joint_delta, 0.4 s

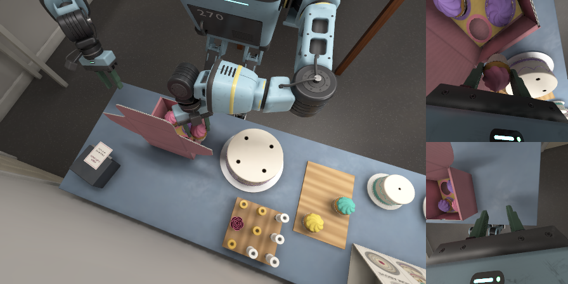R joints 123 80 -101 128 -94 65 43, 428 -318 172, 25 24 -94, 12 -97 -22, 40. L joints 116 14 -94 99 -104 96 -56, 491 36 161, 20 18 -96, -63 78 1, 56. Torso joints 400. Base. Camera 732 191 819, -31 -13 -94, -33 94 -2

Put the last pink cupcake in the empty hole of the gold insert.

R500500500501500500501500 L496377503379498496486499 B500500500
